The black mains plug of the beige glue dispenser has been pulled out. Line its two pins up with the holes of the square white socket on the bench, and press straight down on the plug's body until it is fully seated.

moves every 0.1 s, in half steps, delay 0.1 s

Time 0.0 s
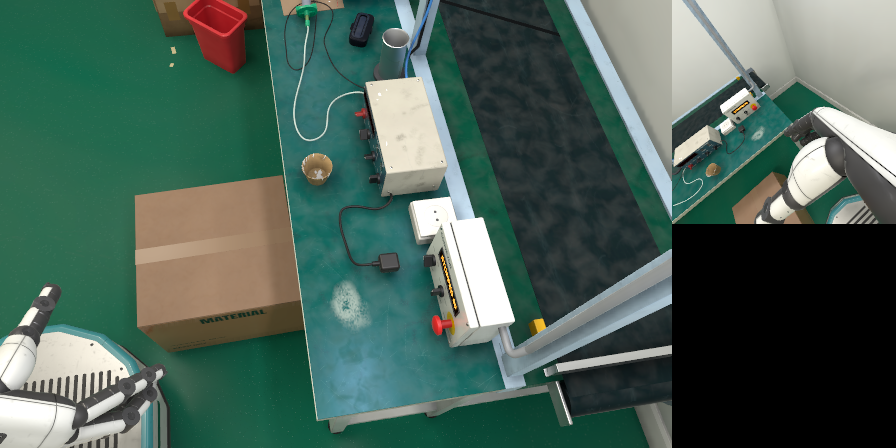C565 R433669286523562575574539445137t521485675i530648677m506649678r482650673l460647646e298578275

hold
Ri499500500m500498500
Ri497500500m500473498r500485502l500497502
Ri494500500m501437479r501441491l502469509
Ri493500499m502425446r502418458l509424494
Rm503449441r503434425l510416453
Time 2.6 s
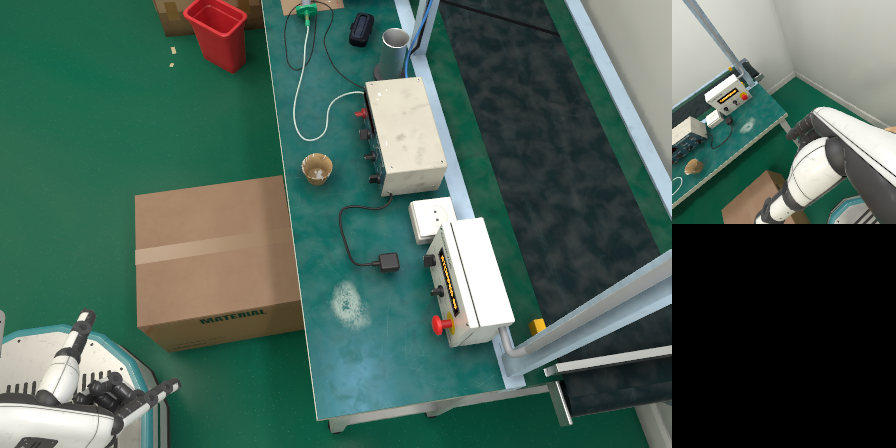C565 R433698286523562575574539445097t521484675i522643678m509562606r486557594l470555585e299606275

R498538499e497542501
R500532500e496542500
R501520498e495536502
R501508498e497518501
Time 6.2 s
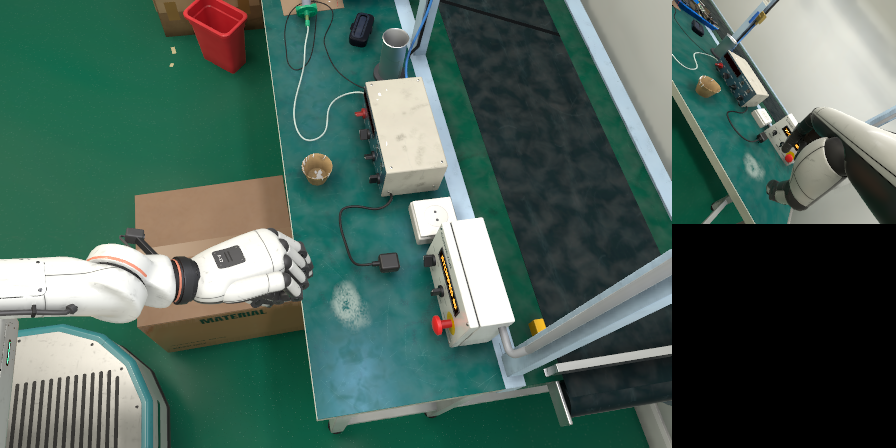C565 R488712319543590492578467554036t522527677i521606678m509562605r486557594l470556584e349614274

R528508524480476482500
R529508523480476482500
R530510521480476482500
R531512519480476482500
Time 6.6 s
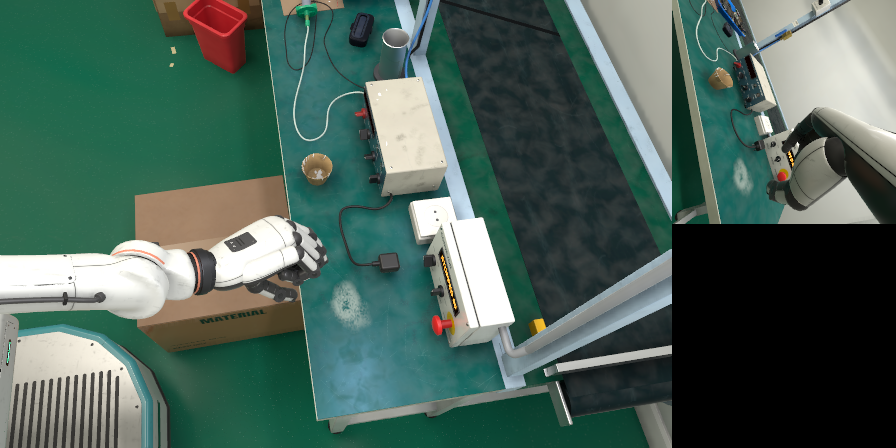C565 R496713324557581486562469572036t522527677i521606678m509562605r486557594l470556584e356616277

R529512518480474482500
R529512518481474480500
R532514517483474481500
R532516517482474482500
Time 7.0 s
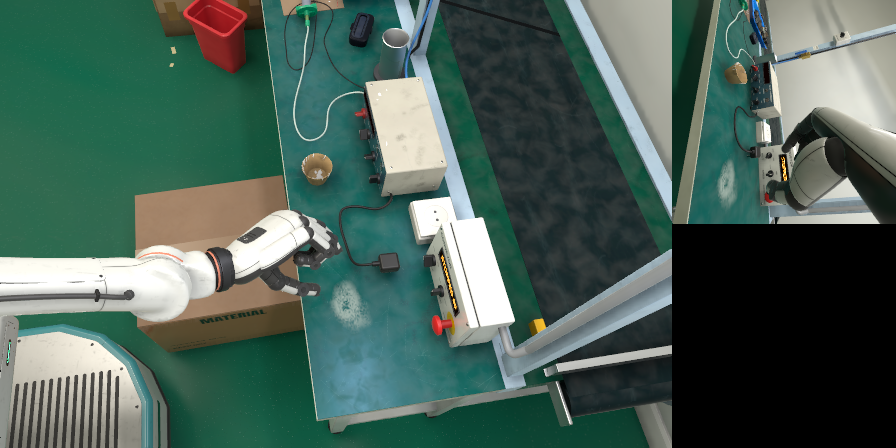C565 R503716329570570486543474587036t522527677i521606678m509562605r486557594l470556584e363619279

R532516517482474482500
R533518515483474481500
R535524514483474481500
R538526514483474481500
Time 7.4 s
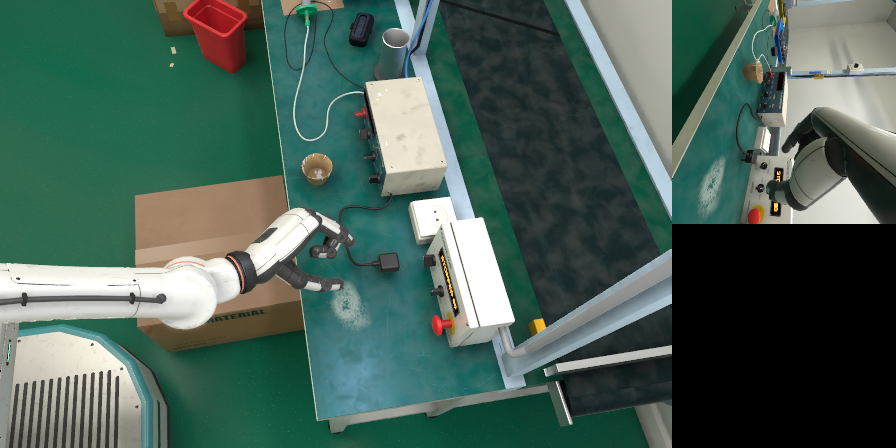C565 R511720333581559492522483596036t522527677i521606678m509562605r486557594l470556584e372624281

R538530514484474482500
R536532513485476484500
R534538512488482488500
R533542509493488492500
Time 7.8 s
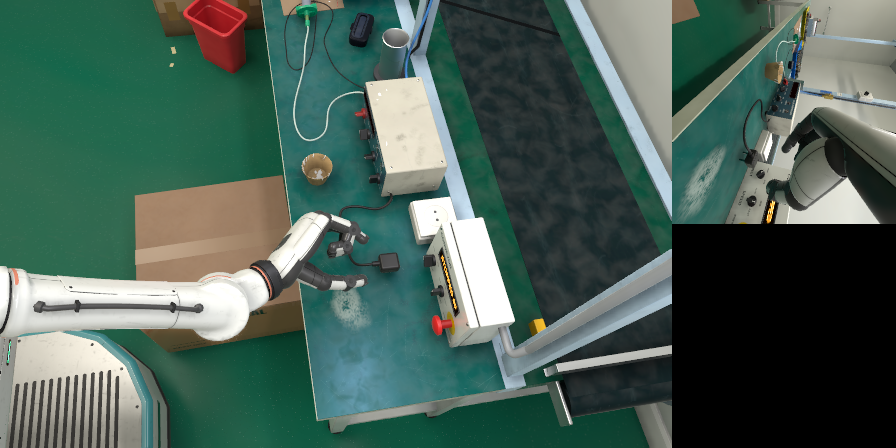C565 R520726337588548500503494600036t522527677i521606678m509562605r486557594l470556584e383631282

R529542505497494496500
R521536501
R511522501
hold
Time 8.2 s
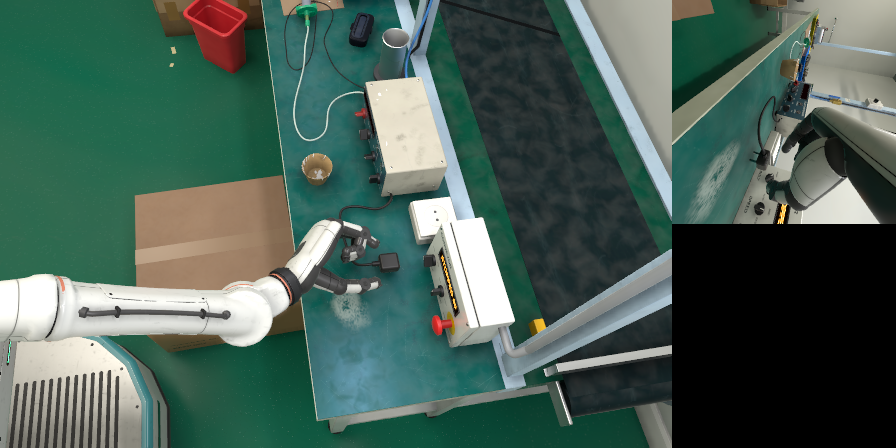C565 R526735339589546503499497600036t522527677i521606678m509562605r486557594l470556584e391639283

R498496499501498498500
hold
hold
hold
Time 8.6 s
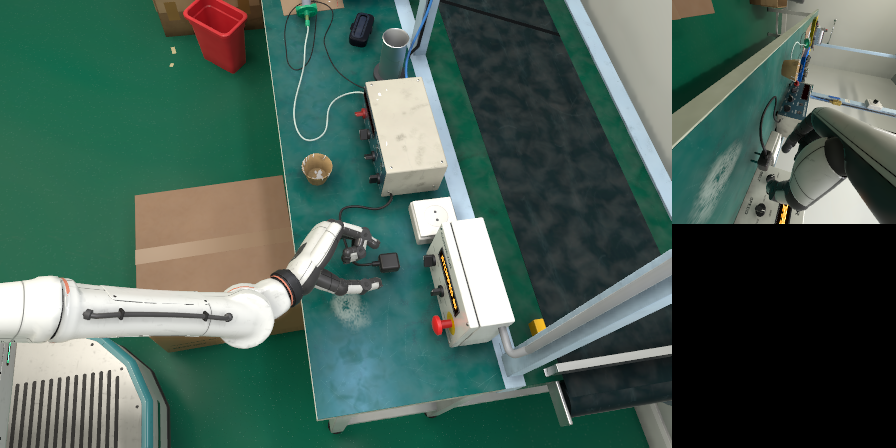C565 R526735339589545503498497600036t522527677i521606678m509562605r486557594l470556584e392640283

hold
hold
R497496496
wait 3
R504504511t500505500i500498500
R510512520i500496500
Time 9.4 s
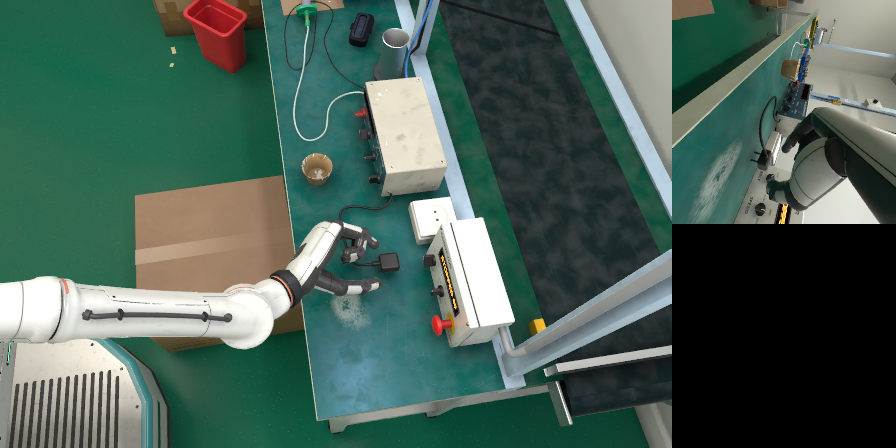C565 R526735339589545503498497600036t522527677i521606678m509562605r486557594l470556584e392640283

R517520519i500496500
R521522512502498501500t500503500i500498500
R522522504t500511498i501491499m500500497r500500497l500500498
R521518499t500502500i500498500m500500501r500500499l500499500
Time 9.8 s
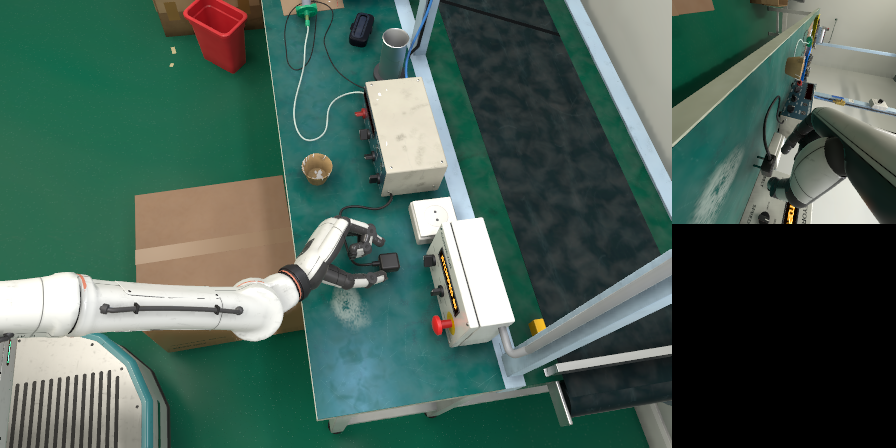C565 R530739343589546504498496600029t522532677i522603678m509562605r486557594l470556584e396645285

R516514499501500498500t500496500r500500501l500500501
R511510501
R504506500
hold
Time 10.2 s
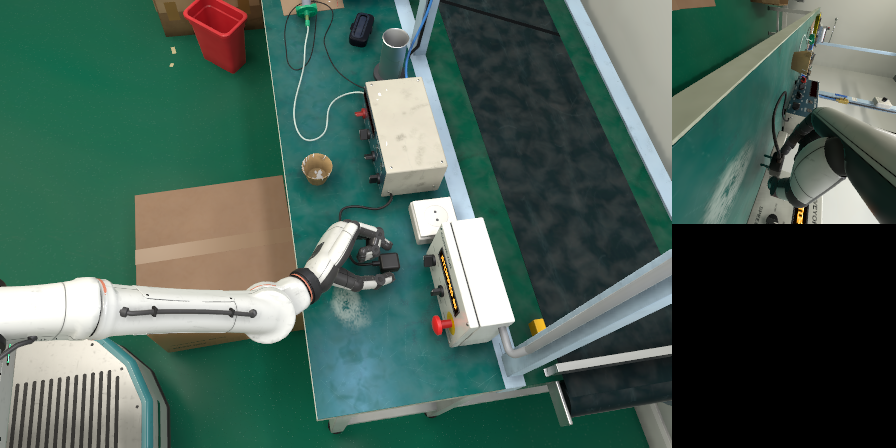C565 R534743343589546504497496600028t522533676i522601678m509561606r486557594l470556585e399649286

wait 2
Rt500502500i500498500
Rt500504500i500496500
Rt500504500
Rt500504500i500496500
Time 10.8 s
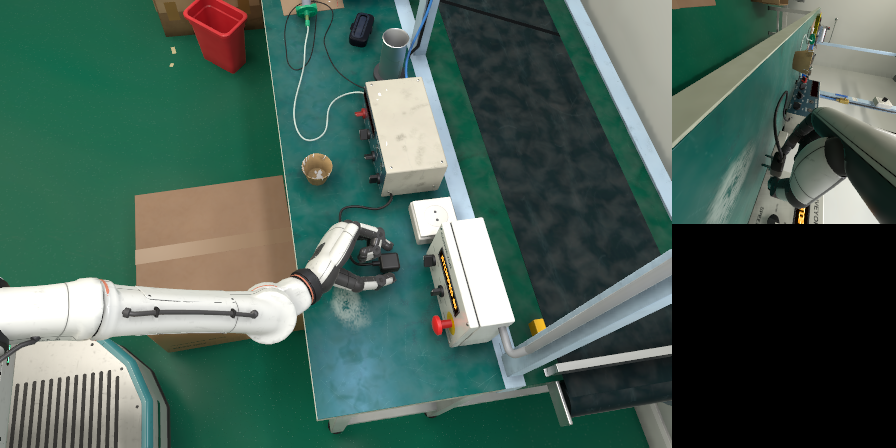C565 R534744343589546504497496600026t522534676i522600678m509561606r486557594l470556585e399650286

Ri499496500
Rt499503500i499496500
Rt500503500i500495500
Rt500503500i500495500
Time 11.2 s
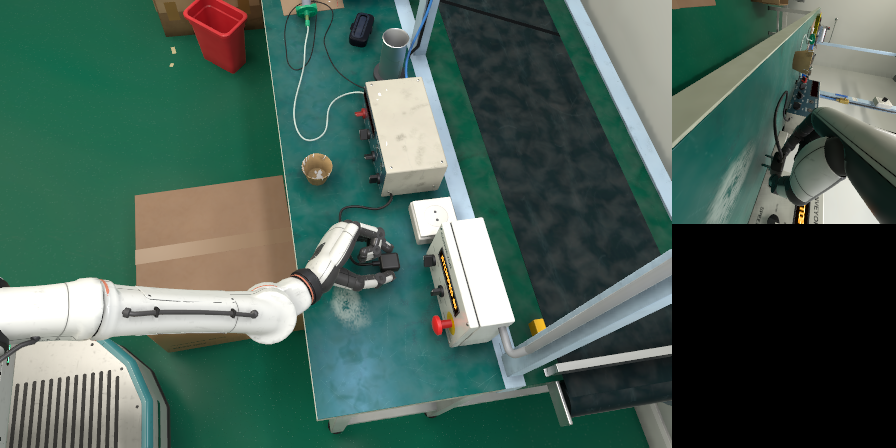C565 R534744343589546504497496600020t521538676i521595678m509561606r486557594l470556585e399650286

Rt500499500i500499500
Rt500505499i500494498m500500498r500500498l500500498
Rt501511498i501489497m500499495r500500496l501500496
Rt501515496i502486496r500500496l501501496
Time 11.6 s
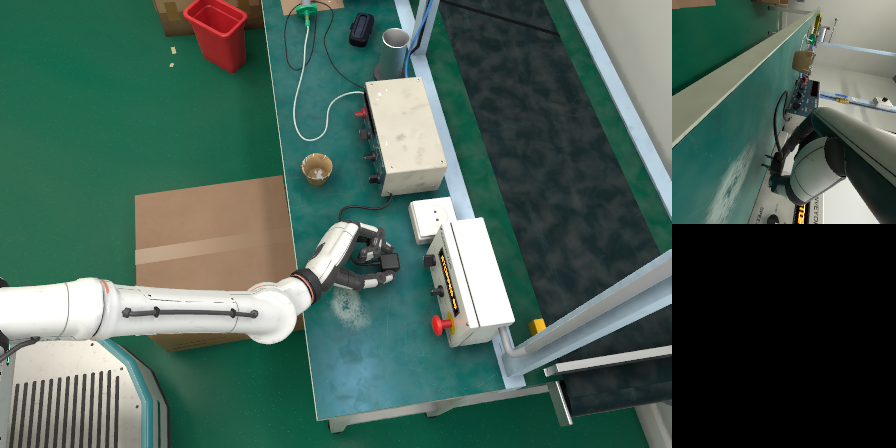C565 R534744343589546504497496600018t521538676i522593678m509561605r486557594l470556584e399650286

Rm500500495r500500496l501501496
Rt501514496i502486496m500500495r500500496l501501496
Rt501514497m500500495r500500496
Rm500500496r500501496l500501497
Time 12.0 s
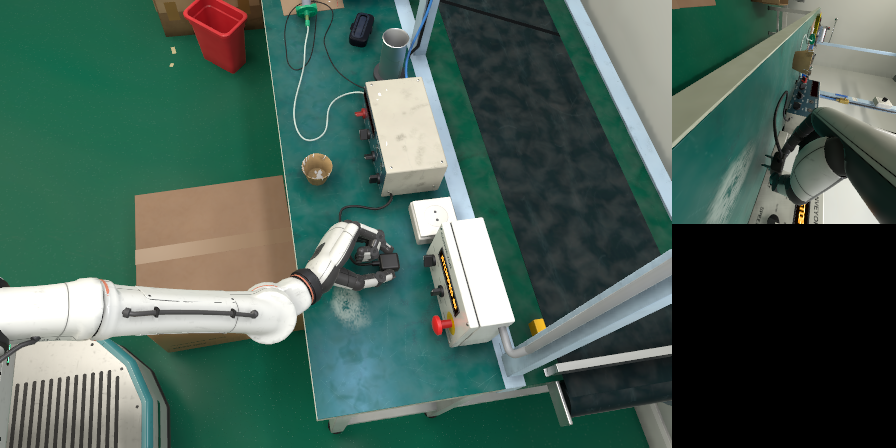C565 R534744343589546504497496600016t522540676i522592678m509561598r486557588l470557579e399650286

Rm500500496r500501496l500501497
R500494500m500500496r499501496l500501497
R505474504
R509450513500498500500m500501497r499501497l500501498
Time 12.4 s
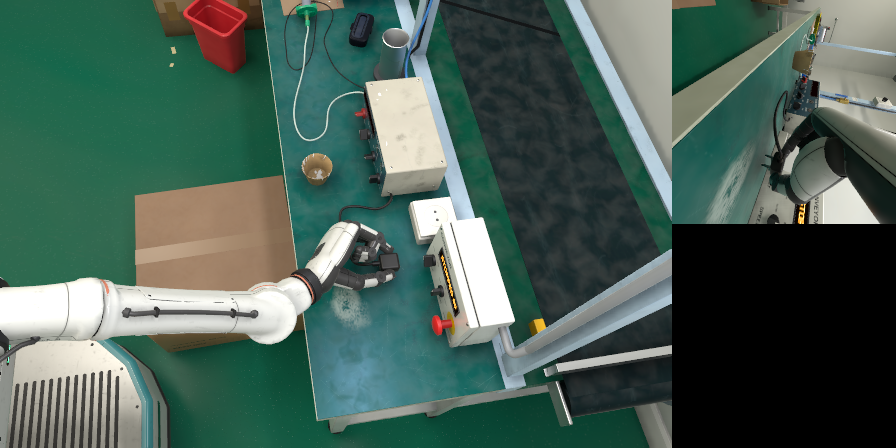C565 R534744343589546504497496600016t522540676i522592678m509561593r486558583l470558575e399650286

R522438528
R535446543499496502500m500502498r500502498
R548458558
R552466562499500502500
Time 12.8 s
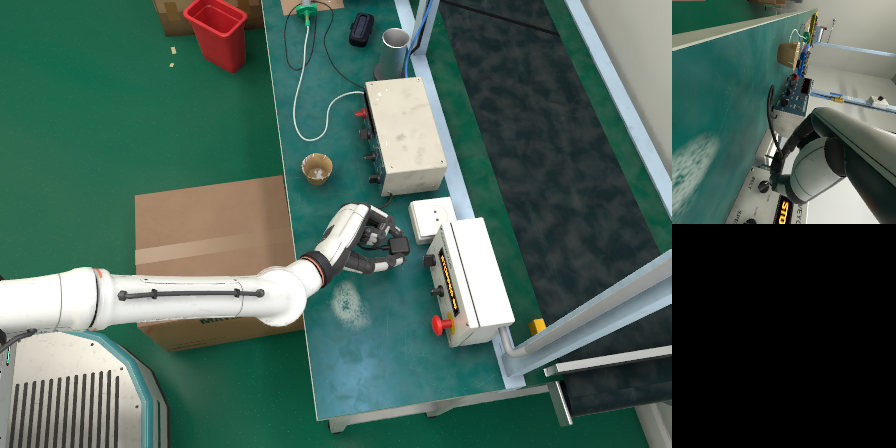C565 R539733349588546506495496600016t522540676i522592678m509563589r486559580l469559573e399650287

R550480559
R550488553502502496500
R547500546503502495500
R545506537503500493500
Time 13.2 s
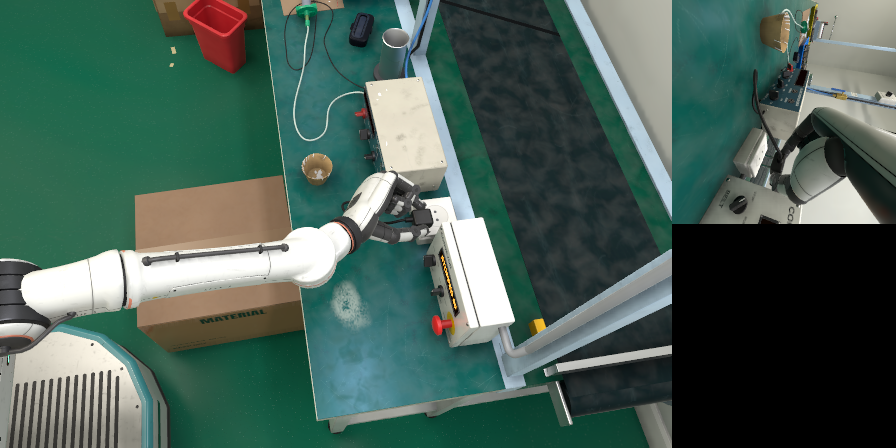C565 R551729362588547505496497600017t521540676i522592678m509563589r486560580l469559573e405663293

R541508526
R534512516502500496500
R518506509
hold
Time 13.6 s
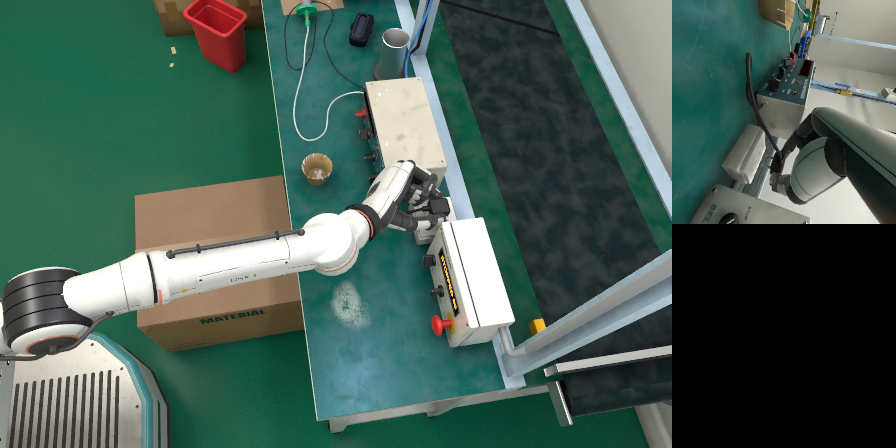C565 R559731368589546504497497600017t521540676i522592678m509563589r486560580l469559573e410680297

hold
R499498497501500498500
hold
hold
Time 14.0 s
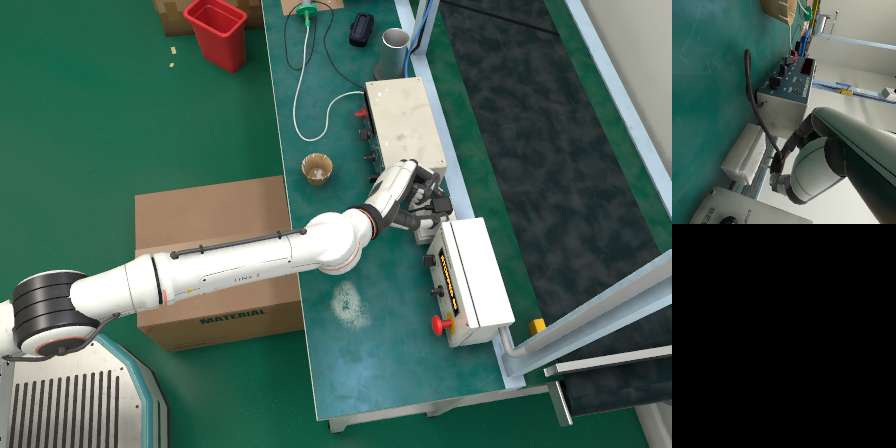C565 R560732368589545505496497600017t521540676i522592678m509563589r486560580l469559573e410682297

R497498496
R496502498502500496500
R495506497
R495510497502500496500
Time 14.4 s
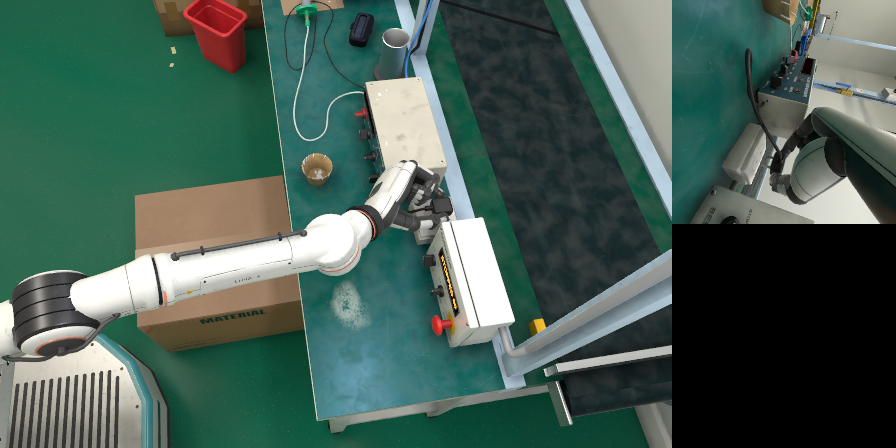C565 R560732368590544505496496600017t521540676i522592678m509563589r486560580l469559573e410681297

R496508498
R498508499
R498508499
R496510498
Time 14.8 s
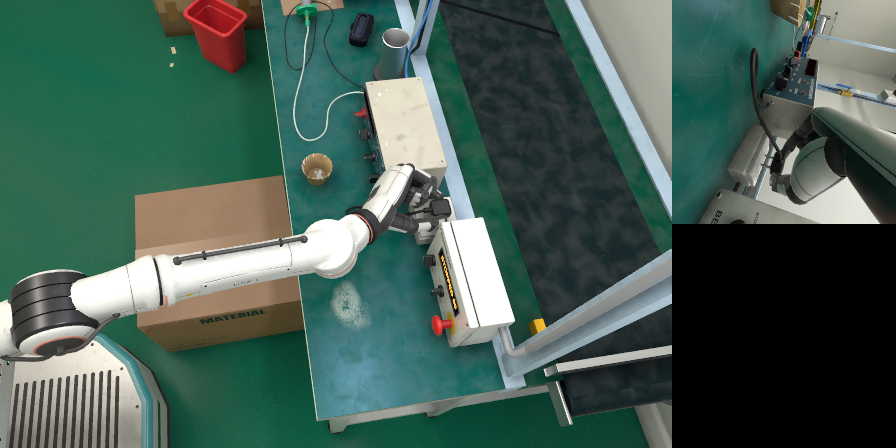C565 R560734368591542505496496600017t521540676i522592678m509563589r486560580l469559573e410681297

R497508496
R497508496
R499510497
R499514497
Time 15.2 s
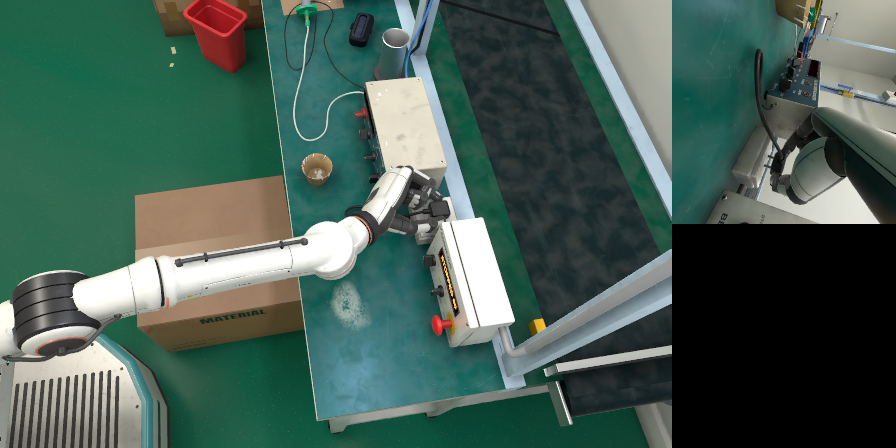C565 R560736369591542505496496600017t520540676i522592678m509563589r486560580l469559573e410682297

R497516496
R499496497500500500500
R499492497t504515497i502486497m500501500r500502499
hold
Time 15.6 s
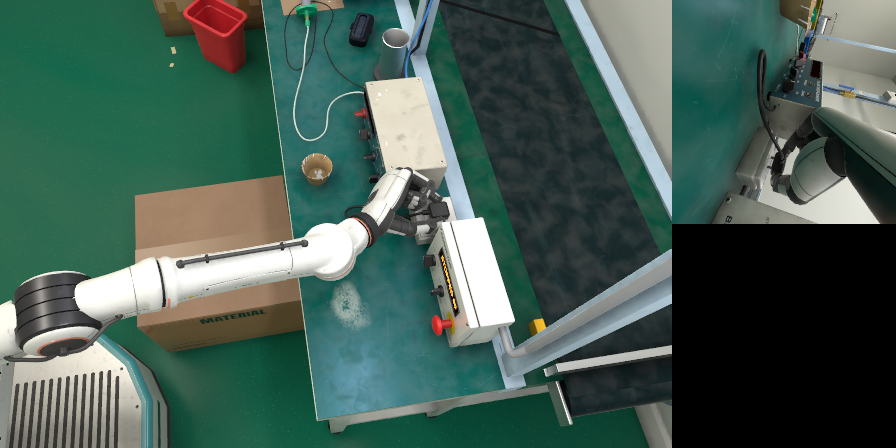C565 R560737369591542506496496600017t520540676i522592678m509563589r486560580l469559573e411683297

hold
hold
hold
R499496497500502500500t502513497i502488497
Rt501505499i501495499
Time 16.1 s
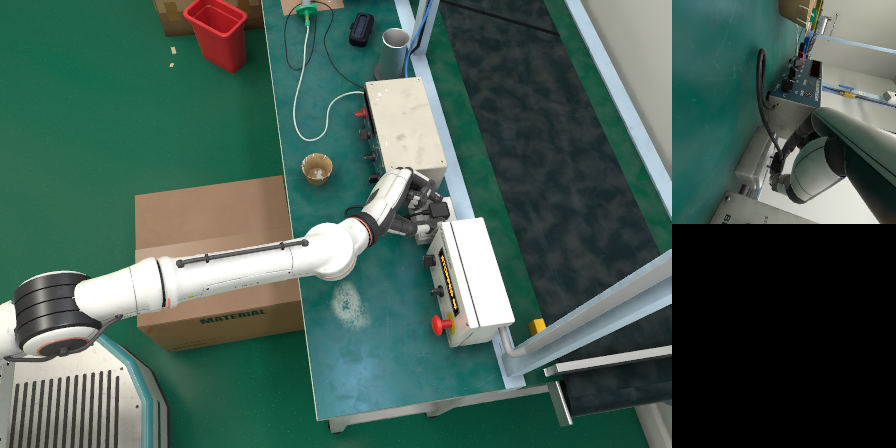C565 R560737369591542506496496600017t522540677i522592678m509564589r486561579l469559573e411683297

Rt500499500i500501500
R497494496
R497486496t500499500i500502500
R496480498t500498500i500502500
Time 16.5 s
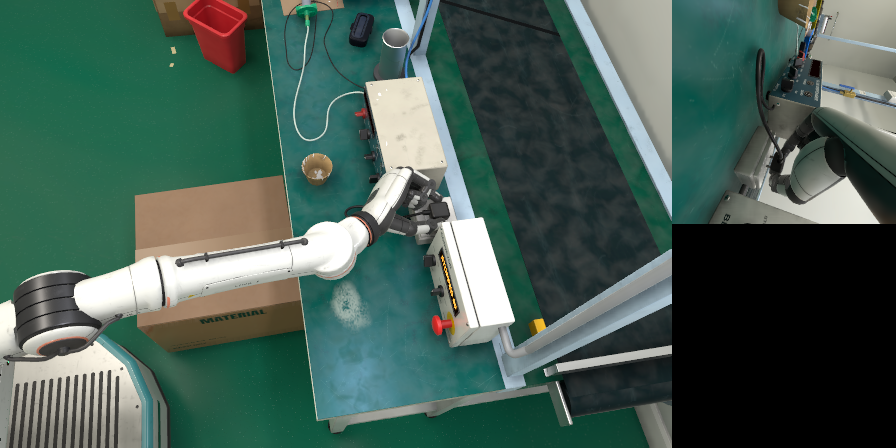C565 R560737368591542505496496600020t522538677i522594678m509564589r486561579l469559573e410682297

R496476498500502500500t500496500i500503500
R495478497499504502500m500499502r500499502l500499502
R495478497499506502500m500499508l500500504
R496482498499506502500m500499508r500497508l500499505
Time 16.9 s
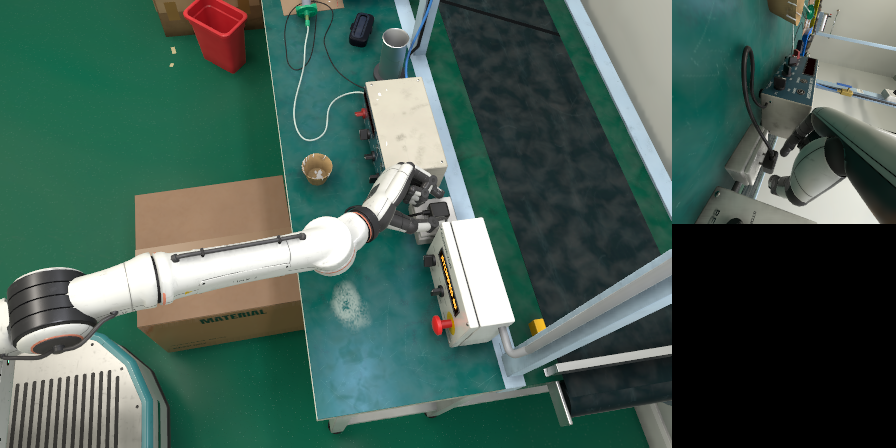C565 R560733368590542503498496600025t522535677i522597678m509564589r486561580l469559573e410679297

Rm499500509r500498505l502496506
Rm499502505r500496506l501497506
Ri499500500m500500503r500497505l501499505
Rm500500503l500500503
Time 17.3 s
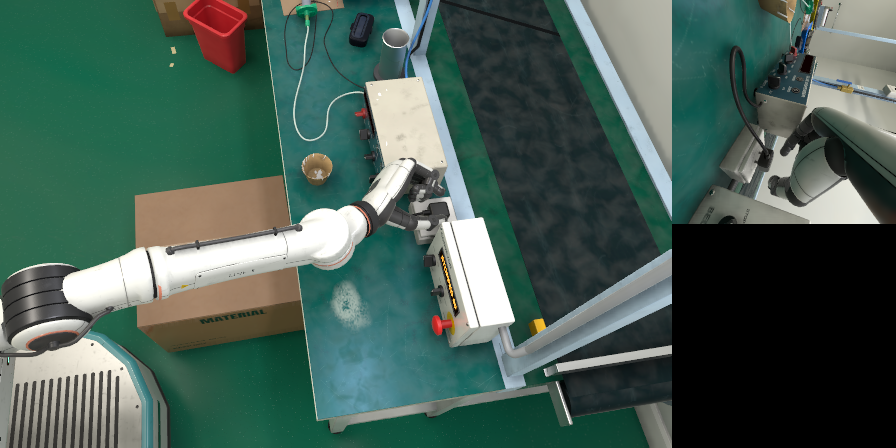C565 R560731368590543501501497600025t522534677i522598678m509563600r486557587l470555580e409678298

Rr500500503l501500502
Rm500500503r500501502
hold
R495498496m500499502r500501502
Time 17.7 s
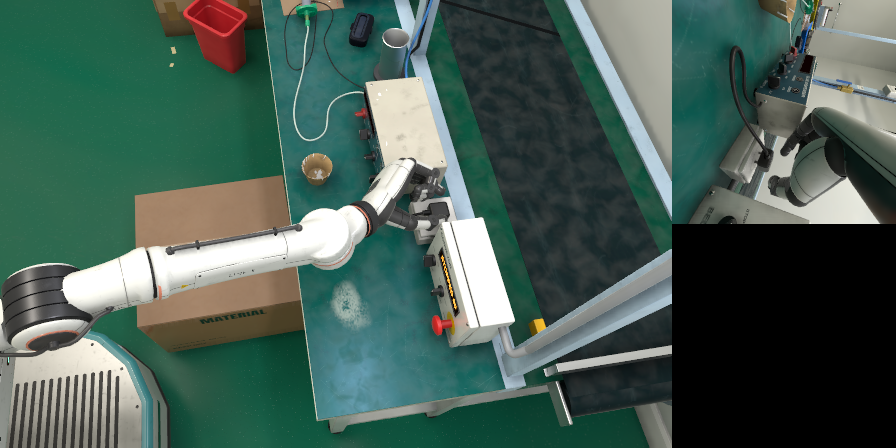C565 R560731368590543501501497600025t522534677i521598678m509563604r486556592l470555584e409678298

hold
hold
R498496499
hold
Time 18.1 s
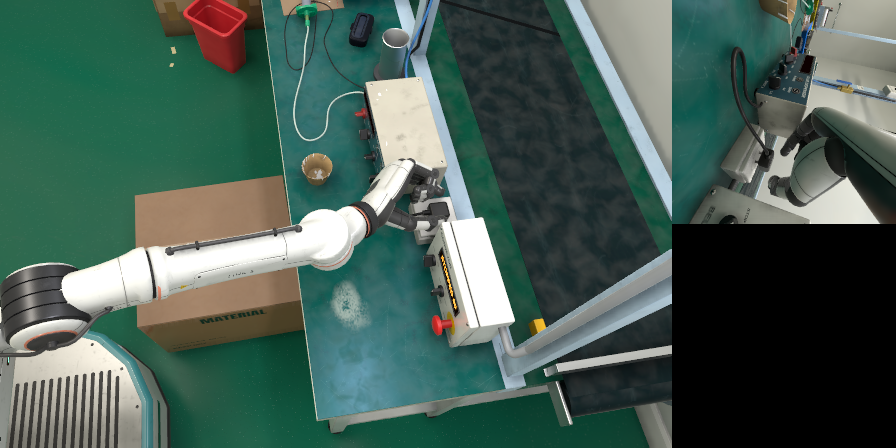C565 R559731368590543501501497600025t522534677i521598678m509562605r486557594l470555584e409677298

Rt500506500i500493500
R497496496502502501500t500512500i501488500
R496496494501504503500t500512500i501486500
R496496494501506503500t499509500i500493500
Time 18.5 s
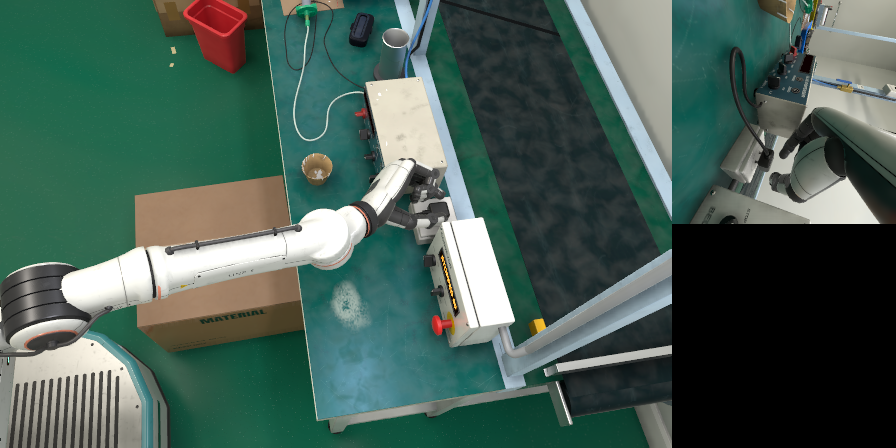C565 R559731368590544500502496600012t522543677i522589679m509562605r486557594l470555584e409677298

R496496494499506502500t499504500i500496500
R497498492499506502500t500501499i500497499
R495500491499506502500t500501500i500499500
R495502491501508503500t500501500
